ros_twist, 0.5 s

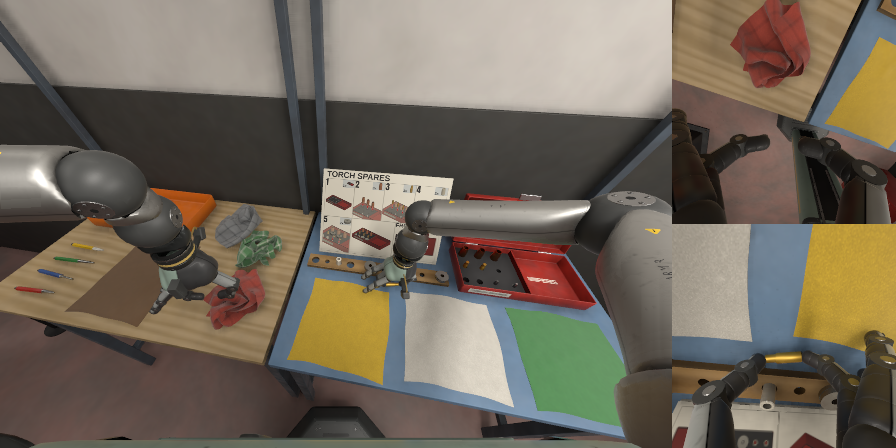R 512 -183 20, 10 0 -99, -3 100 -1, 40, tips 0 -30 145, 23 91 138, 0 28 147, -23 91 138. L 366 268 212, 0 1 -100, 10 -100 -1, 28, tips 0 24 129, 23 -102 129, 0 -22 130, -23 -103 129. Base. Head 0 45. Camera 136 0 669, 70 0 -71, 0 -100 0

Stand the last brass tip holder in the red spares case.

right_twist: {linear: {x: -0.009, y: -0.014, z: 0.001}, angular: {x: 0.00, y: 0.00, z: 0.29}}
right_gripper: {position: 0.025}
right_thumb: {thumb_x: 0.000, thumb_y: 0.000, thumb_z: 0.000}
right_index: {index_x: 0.000, index_y: 0.000, index_z: 0.000}
right_middle: {middle_x: 0.000, middle_y: 0.000, middle_z: 0.000}
right_ring: {ring_x: 0.000, ring_y: 0.000, ring_z: 0.000}
left_twist: {linear: {x: 0.000, y: -0.001, z: 0.000}, angular: {x: 0.00, y: 0.00, z: 0.00}}
left_gripper: {position: 0.028}
left_thumb: {thumb_x: 0.000, thumb_y: 0.000, thumb_z: 0.000}
left_index: {index_x: 0.000, index_y: 0.000, index_z: 0.000}
left_middle: {middle_x: 0.000, middle_y: 0.000, middle_z: 0.000}
left_ring: {ring_x: 0.000, ring_y: 0.000, ring_z: 0.000}
cmd_vel: {linear: {x: 0.000, y: 0.000}, angular: {z: 0.000}}
head: {pan: 0.00, tilt: 0.00}
